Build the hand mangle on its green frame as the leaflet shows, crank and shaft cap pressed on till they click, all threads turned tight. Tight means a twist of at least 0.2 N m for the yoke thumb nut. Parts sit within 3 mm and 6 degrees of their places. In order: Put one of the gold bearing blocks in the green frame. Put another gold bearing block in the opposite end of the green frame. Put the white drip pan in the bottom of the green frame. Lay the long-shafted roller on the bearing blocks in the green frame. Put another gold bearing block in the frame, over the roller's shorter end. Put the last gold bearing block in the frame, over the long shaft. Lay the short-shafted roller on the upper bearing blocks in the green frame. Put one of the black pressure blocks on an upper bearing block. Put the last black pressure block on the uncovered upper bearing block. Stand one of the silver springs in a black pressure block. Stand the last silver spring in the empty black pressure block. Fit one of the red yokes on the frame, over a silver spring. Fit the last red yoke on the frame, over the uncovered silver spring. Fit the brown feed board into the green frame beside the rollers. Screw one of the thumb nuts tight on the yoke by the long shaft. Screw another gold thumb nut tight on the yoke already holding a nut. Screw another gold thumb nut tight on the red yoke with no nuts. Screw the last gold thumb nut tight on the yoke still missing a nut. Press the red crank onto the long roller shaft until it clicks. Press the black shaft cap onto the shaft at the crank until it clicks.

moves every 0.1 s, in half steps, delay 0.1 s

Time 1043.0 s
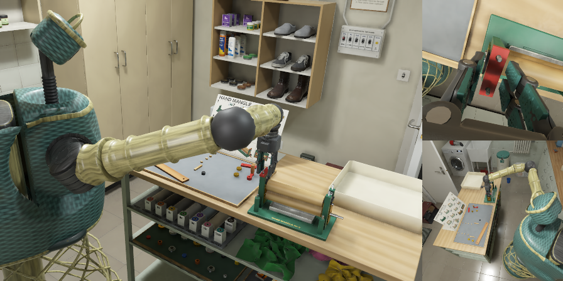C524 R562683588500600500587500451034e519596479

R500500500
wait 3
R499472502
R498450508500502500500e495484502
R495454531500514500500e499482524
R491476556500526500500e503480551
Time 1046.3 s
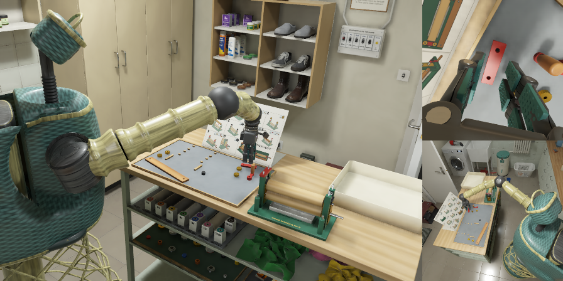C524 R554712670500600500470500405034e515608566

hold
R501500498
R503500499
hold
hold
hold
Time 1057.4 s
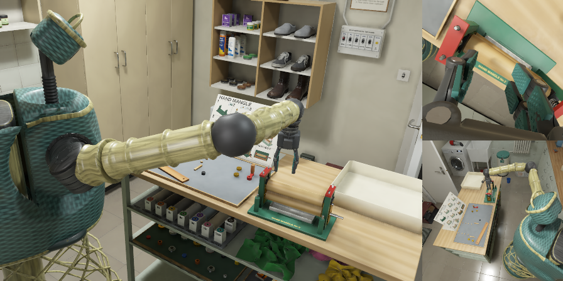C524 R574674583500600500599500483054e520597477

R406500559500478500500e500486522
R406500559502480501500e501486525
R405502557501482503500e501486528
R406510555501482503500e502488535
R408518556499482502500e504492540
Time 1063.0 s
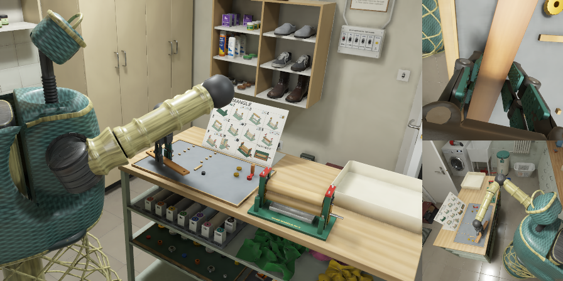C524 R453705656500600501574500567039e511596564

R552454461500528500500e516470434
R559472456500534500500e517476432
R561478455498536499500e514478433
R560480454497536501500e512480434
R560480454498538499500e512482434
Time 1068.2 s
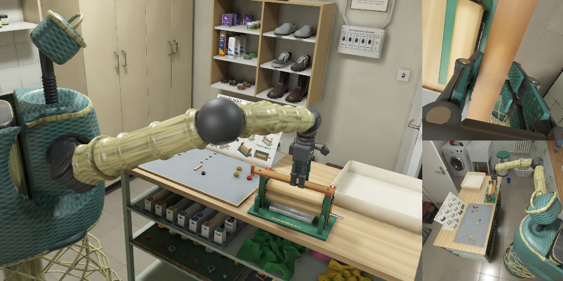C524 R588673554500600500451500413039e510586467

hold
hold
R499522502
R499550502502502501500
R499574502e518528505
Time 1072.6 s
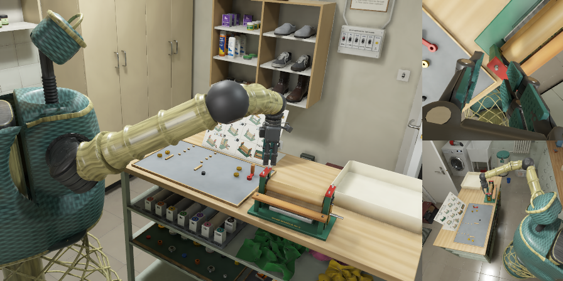C524 R563674601500600500505500400037e516582498

R450534587500470500500e512514569
R454560580502470501500e514524568
R458572577502470501500e516532569
R458570577502470501500e515534571
R455570578500470500500e514536573
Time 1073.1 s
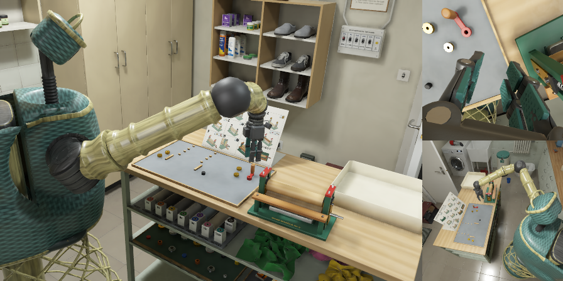C524 R550687624500600500534500406037e520588518

R456570576501472498500e511538574
R458570573503472499500e508540572
R462566564502474501500e504538565
R474556545500484500500e504532549
R485546524e505528530
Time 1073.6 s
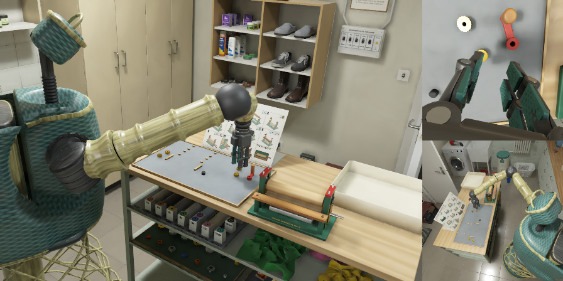C524 R539706643500600499556500417037e522598536

R494526508e503514511
R499508502503500499500
hold
hold
R502518501
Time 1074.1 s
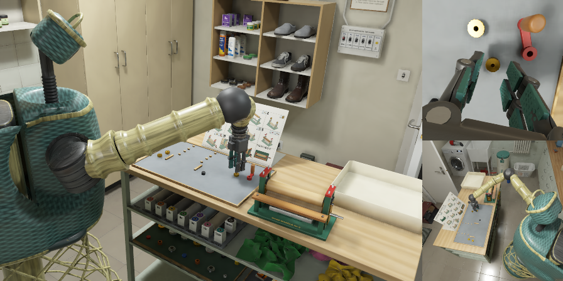C524 R538711645500600500557500418037e522600538

R503536504
R501542503
R499536502
R501520498
hold
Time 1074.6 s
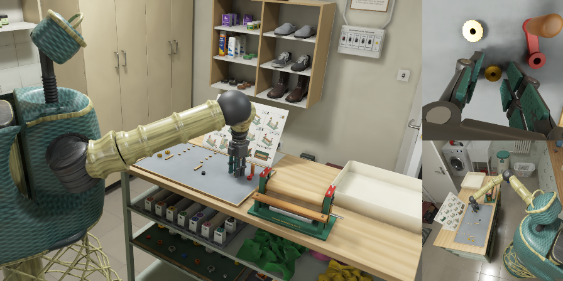C524 R538719646500600500557500418037e523604541

R499498502
R496498503500500500476
hold
hold
R500500500
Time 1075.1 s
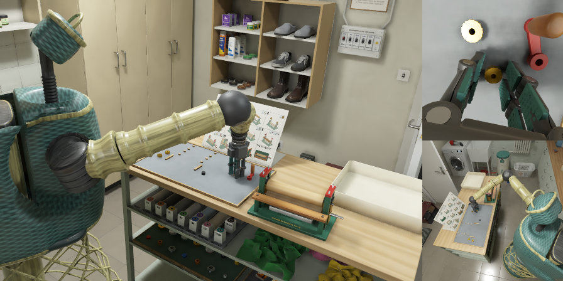C524 R538719646500600500557500418022e523604541

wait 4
R500500500
hold
hold
R505472496e500494487
R513444489e499480472
R534432468e501474455
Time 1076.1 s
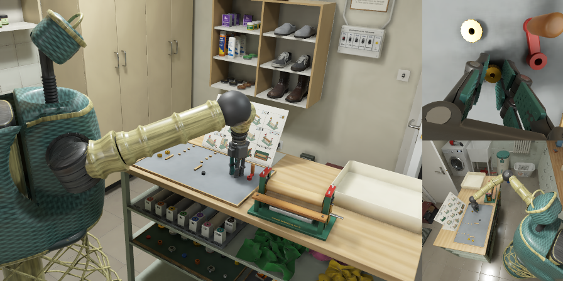C524 R539716645500600500557500418022e523602538

R554438447e504478439
R571452433499498502500e508488432
R578460428499496502500e508494432
R579464426e507498434
R575464429498496499500e503498438
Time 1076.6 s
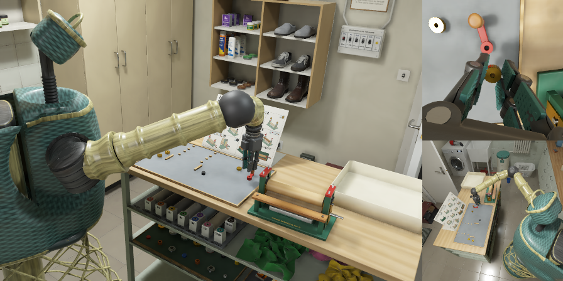C524 R556701629499600500559501419022e525599520

R578462428e502498440
R576464427500496500500e502500445
R579464426e501502446
R577466425498498499500e501504451
R577464430498498499500e500504457
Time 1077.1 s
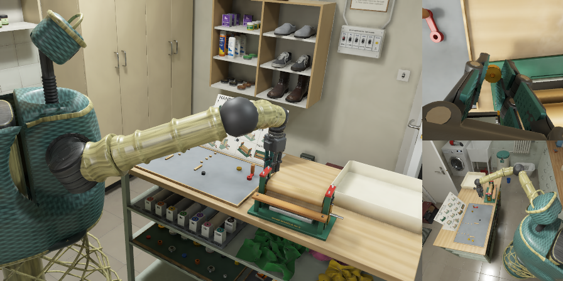C524 R577692609499600501561501421022e525599505

R574464430498496499500e499504463
R575464429e499504468
R578462428499496497500e500504470
R578462428e499506475
R576464427500498500500e501508480
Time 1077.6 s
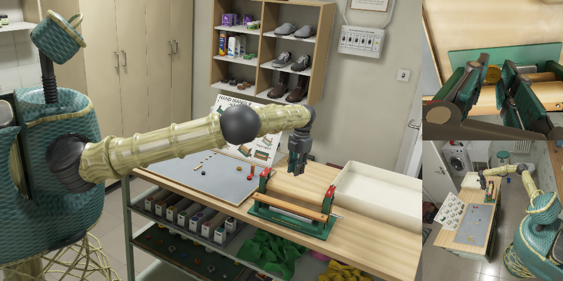C524 R598682589500600500564500423022e525601496

R576464427500498500500e503510486
R574464430498496499500e502510492
R573466432498496499500e504510502
R568470438e503510506
R547486457e504512505
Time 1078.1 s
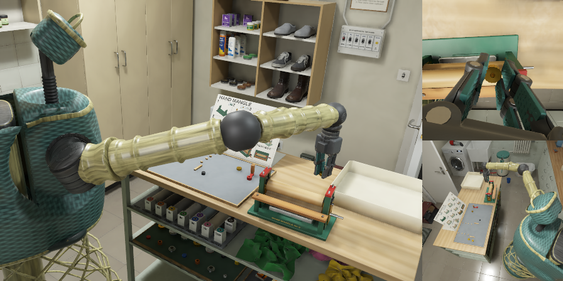C524 R619673570499600500566501425022e526604494

R525504477
R512510490
R505506496
R501502498
R501502498
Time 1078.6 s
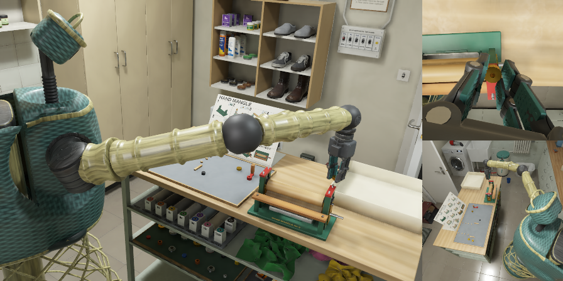C524 R625673564500600500566500425022e527606495

R500500500500498500500
hold
hold
hold
hold
hold
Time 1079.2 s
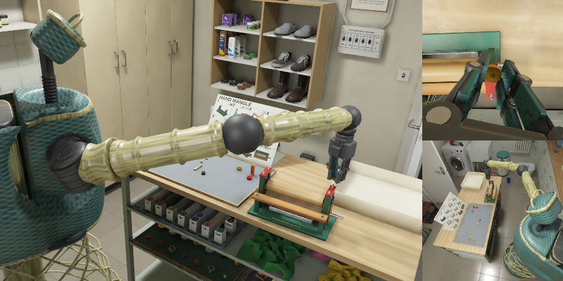C524 R625673564500600500566500425022e527606495

R497498501
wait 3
R490504493
R482508486
R486508488
R496508495
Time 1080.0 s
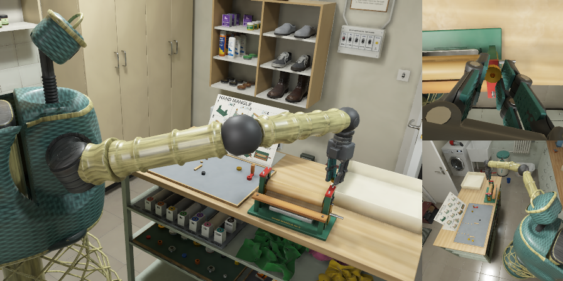C524 R622675562500600500566500425022e526606491

R499508502
R499506502
R497504501
R497506501
R499504502
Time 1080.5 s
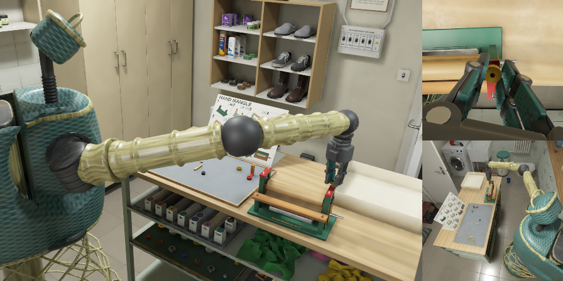C524 R622677562500600500566500425022e526606491

hold
hold
R497504501
R499510502500506500500
R499508502501544498500e494480511
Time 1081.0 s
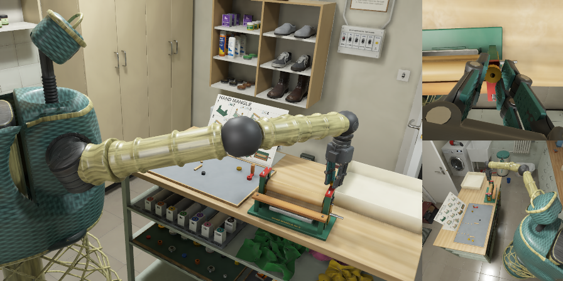C524 R622678562500600500565500424022e526606491

R499504502501584498500
R499504502500602500500
R499504502500606500500e495482513
R499504502498606499500
R499504502498604499510e495484513
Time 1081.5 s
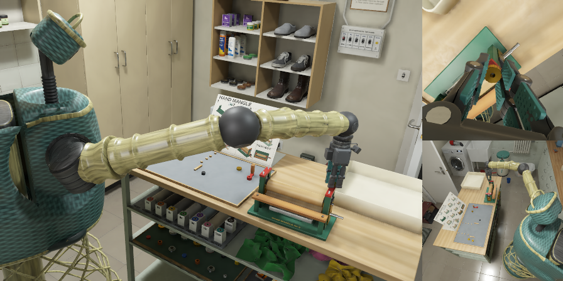C524 R622678562500600500482500402022e524600495

R499504502500576500505
R499504502500534500500
R500498500
hold
R499496497
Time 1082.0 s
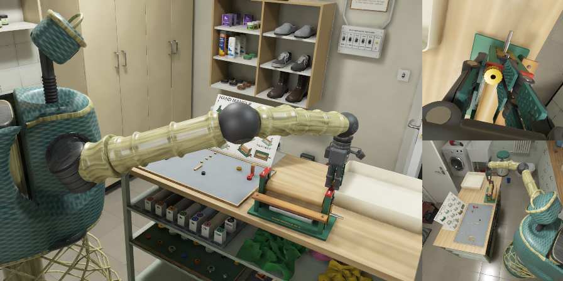C524 R622679562500600500450500413027e524598496

R503498490
R515500483
R529500483
R526498489
R511498501
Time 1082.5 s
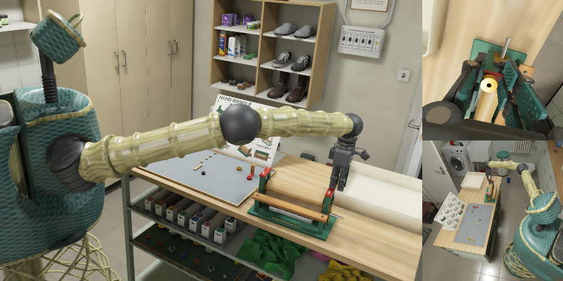C524 R627679559500600500450500413027e525601498

R485498517
R464498526
R455498531e490482484
R454498528
R468498515
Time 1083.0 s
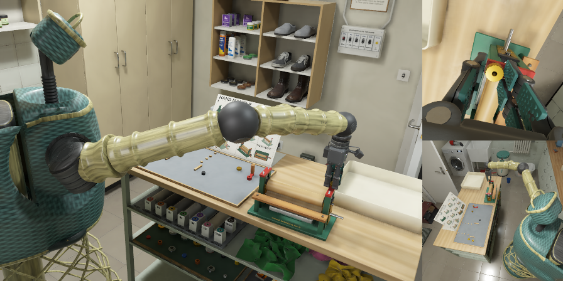C524 R619679564500600500450500413027e523597496

R487498500
R510498485
R533498476
R543500473
R544500471
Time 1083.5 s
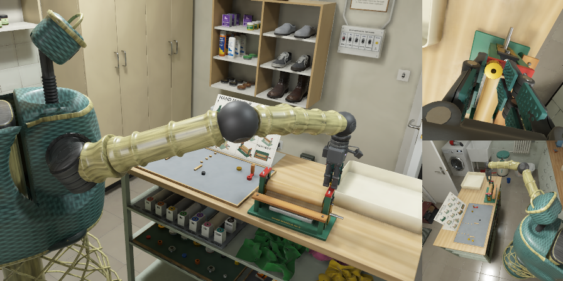C524 R623679561500600501451500413027e524599496

R530500486
R511498501
R485498517
R465498525e493484487
R455498531e490480484
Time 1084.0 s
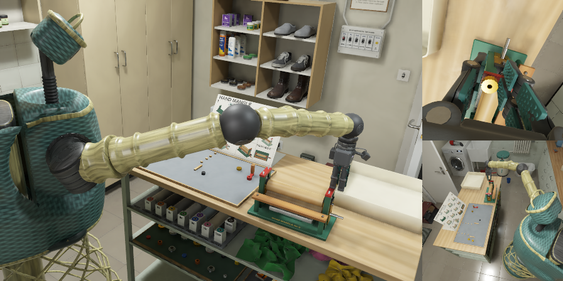C524 R624679561500600500450500413027e524599497

R454498528e490480484
R468496515
R487496500
R510498485
R533500476
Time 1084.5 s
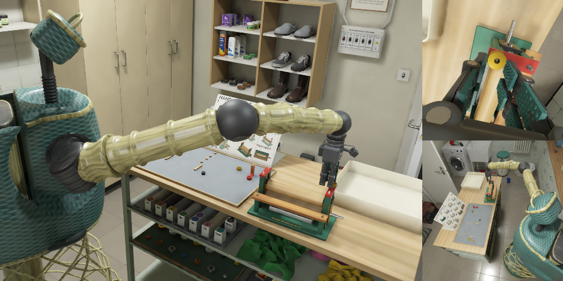C524 R618679564500600500451500413027e523596495

R543500473
R544500471
R531500484
R511500501
R485500517
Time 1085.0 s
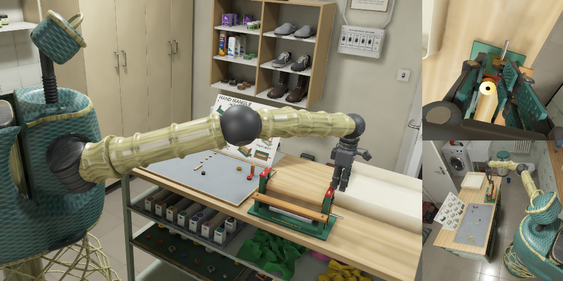C524 R627679559499600501450500413027e525601498

R464498526
R455496531e490480484
R453496530
R468498519
R484498510
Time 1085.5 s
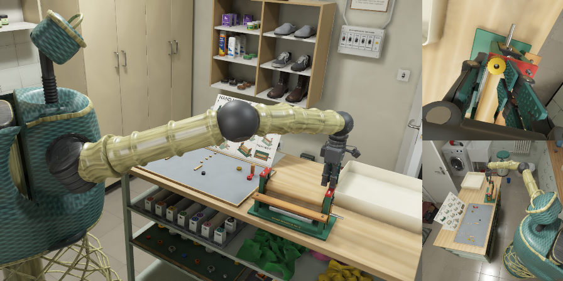C524 R618679565500600500450500413027e523596495

hold
hold
R502498496
R506498489
R519498481
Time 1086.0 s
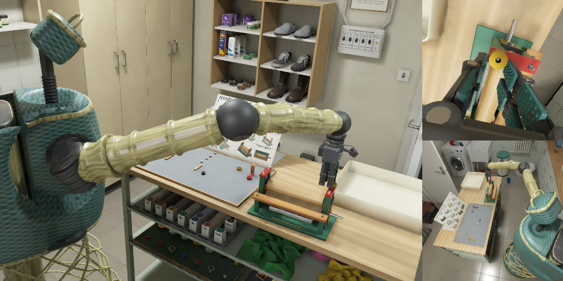C524 R618679564500600500450500413027e523596495

R535500475
R545500469
R543500473
R524500488
R503498506
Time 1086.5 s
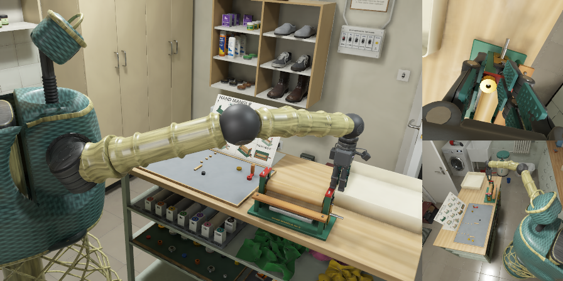C524 R627679559499600501450500413027e525601498

R478498520e497494496
R461498527
R453498530
R457498527
R474498511
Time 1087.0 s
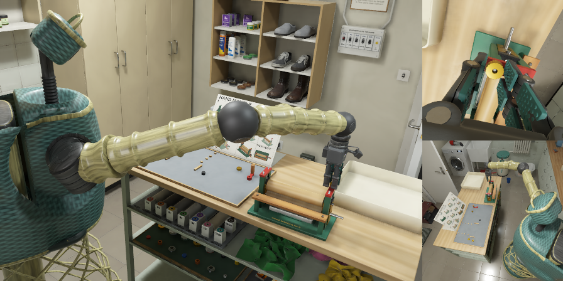C524 R619679564500600500450500413027e523596496

R494498495
R519498481
R536500474
R543500473
R542500475e513528514
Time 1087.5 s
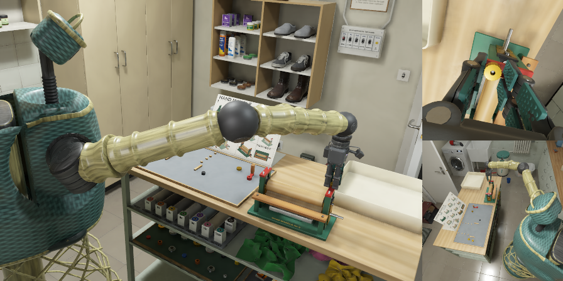C524 R624679561500600500451500413027e524599497

R526500489
R503500506
R478498520
R461496527
R452496532
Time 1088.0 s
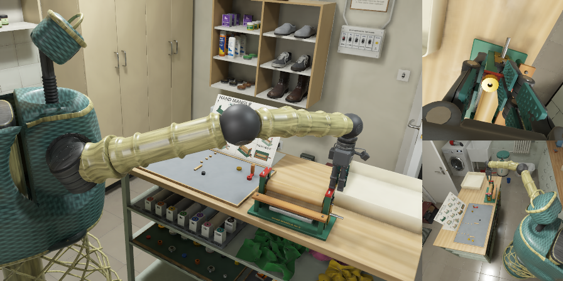C524 R623679561500600500450500413027e524599497

R455496526
R474496511
R494498495
R519500481e505516494
R536500474e512526504
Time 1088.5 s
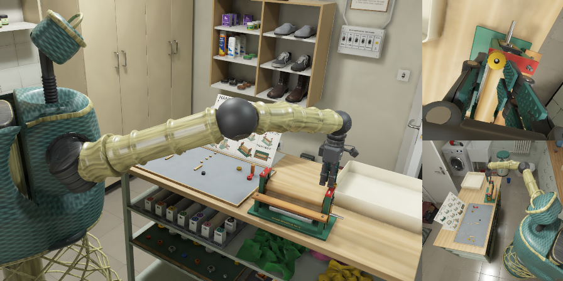C524 R619679563500600500451500413027e523596495

R544500471
R541500476
R523500490
R503500506
R481498519
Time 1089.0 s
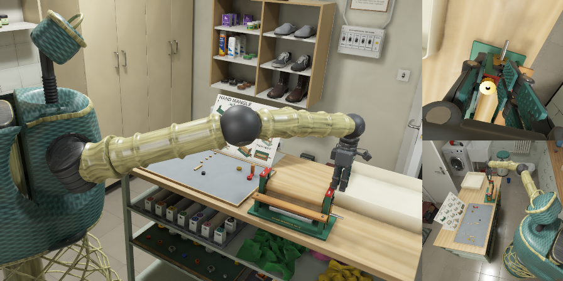C524 R627679559500600500450500413027e525601498

R461496527
R452496532
R455496526e490480484
R474498511
R494498495
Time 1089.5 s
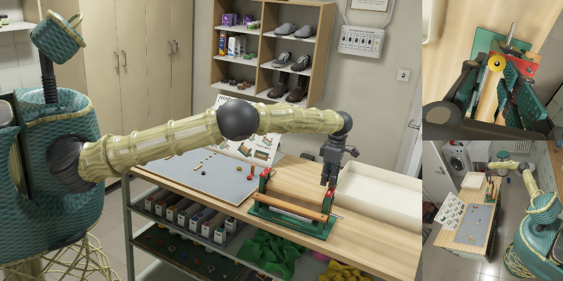C524 R618679565500600500450500413027e523596495

R519500481
R536500474
R543500473
R541500476
R525498491
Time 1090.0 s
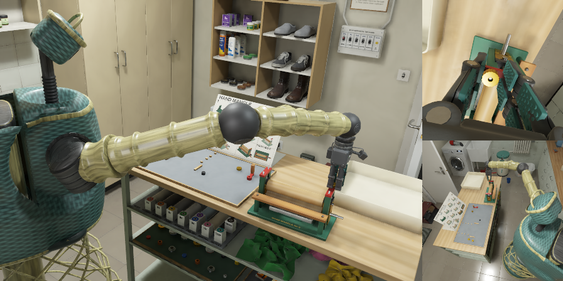C524 R626679559500600501451500413027e525600498

R504498505
R485498515
R472498519e495490488
R474498516
R482498509500496500500
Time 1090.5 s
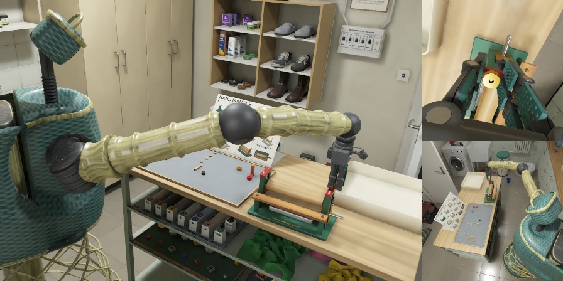C524 R623679561500600500450500413027e524599497

R492498503500480500500
R497498501500474500487
R498500499500520500500
R500500500500574500500e497490510
R499500502500600500500
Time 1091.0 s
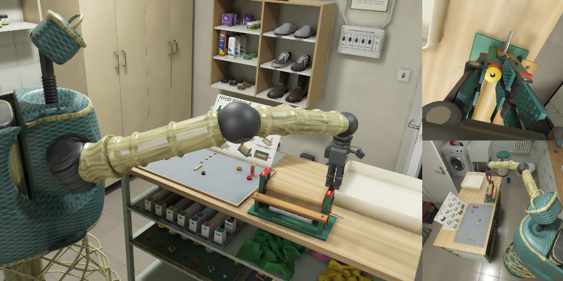C524 R622679562500600500439500421022e524598497

R499500502500606500500
R499498502498608499500e492480520
R499498502499610497500
R499498502499612497500e492480520
R499498502501608498500
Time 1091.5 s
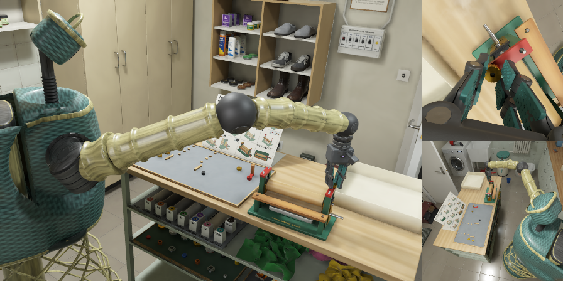C524 R622679562500600500401500510022e522592502

R499498502500574500500
R499498502498530499500
hold
hold
R499498502501518498500
